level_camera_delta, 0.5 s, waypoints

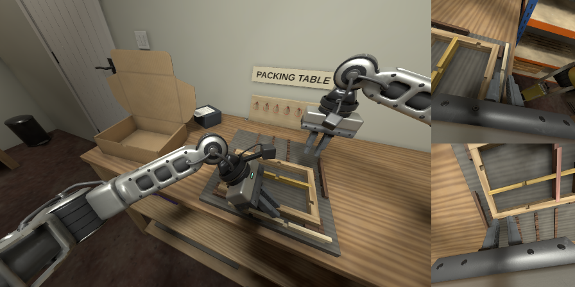R 282 273 319, 0 100 0, -91 0 42, 16. L 137 330 175, 70 65 -29, -38 0 -93, 14. Base. Camera 412, 0 61 79, 100 0 0

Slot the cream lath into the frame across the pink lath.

R500500500500500500499 L494542502 B500500500
